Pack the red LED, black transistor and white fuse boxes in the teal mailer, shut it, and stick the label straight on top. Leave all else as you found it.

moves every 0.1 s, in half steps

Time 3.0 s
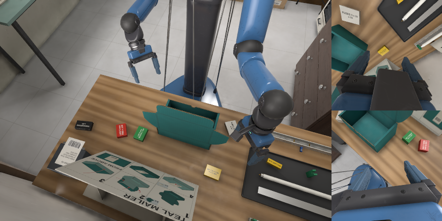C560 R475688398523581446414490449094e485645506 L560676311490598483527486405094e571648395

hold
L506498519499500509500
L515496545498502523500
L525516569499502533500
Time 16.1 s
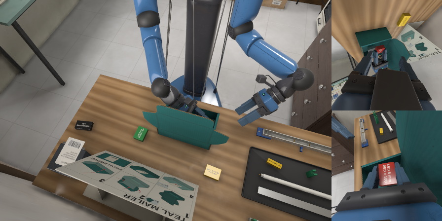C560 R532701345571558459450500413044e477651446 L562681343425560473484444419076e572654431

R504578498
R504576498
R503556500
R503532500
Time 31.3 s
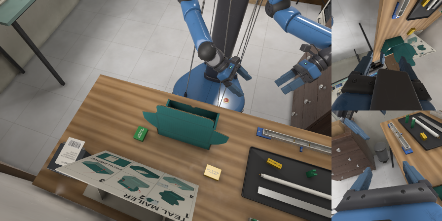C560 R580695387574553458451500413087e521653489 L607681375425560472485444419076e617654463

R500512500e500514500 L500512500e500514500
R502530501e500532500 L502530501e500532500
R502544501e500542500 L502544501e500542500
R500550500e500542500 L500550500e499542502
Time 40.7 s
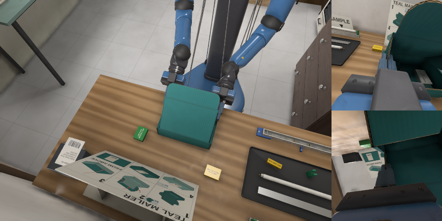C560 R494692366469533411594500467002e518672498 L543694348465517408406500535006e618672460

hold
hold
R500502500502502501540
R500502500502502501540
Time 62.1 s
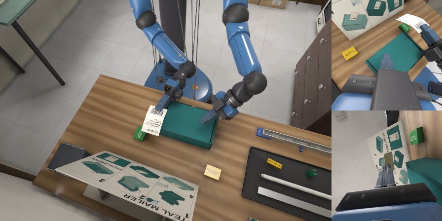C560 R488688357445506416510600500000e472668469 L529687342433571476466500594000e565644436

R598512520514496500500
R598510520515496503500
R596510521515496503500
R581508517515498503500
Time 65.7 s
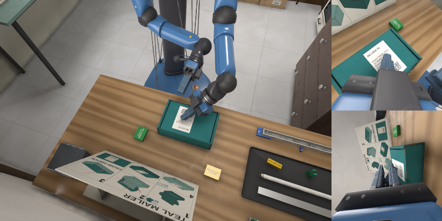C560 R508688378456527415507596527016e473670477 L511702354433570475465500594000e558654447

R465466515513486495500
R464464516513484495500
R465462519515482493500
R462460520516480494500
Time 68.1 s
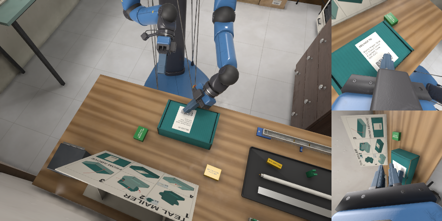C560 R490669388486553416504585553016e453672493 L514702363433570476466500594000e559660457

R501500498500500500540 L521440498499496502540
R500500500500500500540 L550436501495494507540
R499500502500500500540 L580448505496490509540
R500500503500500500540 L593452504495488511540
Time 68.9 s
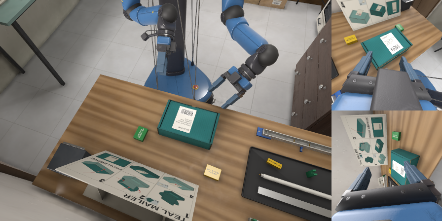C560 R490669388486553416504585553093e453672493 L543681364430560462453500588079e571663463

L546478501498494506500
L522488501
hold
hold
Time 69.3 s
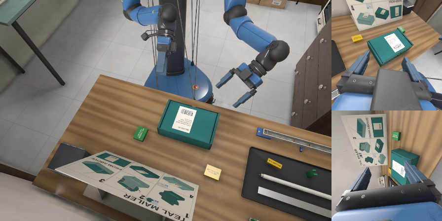C560 R490669388486553416504585553094e453672493 L552677364429557459450500587094e574663463

hold
hold
hold
hold
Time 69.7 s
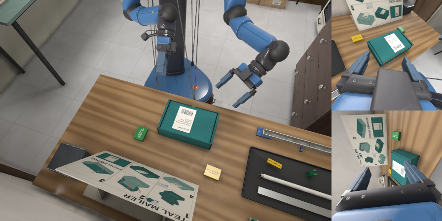C560 R490669388486553416504585553094e453672493 L552677364429557459450500587094e573663463

hold
hold
hold
hold
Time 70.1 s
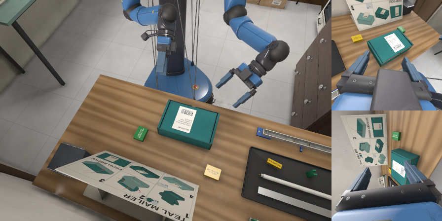C560 R490669388486553416504585553094e453672493 L552677364429557459450500587094e573663463

done
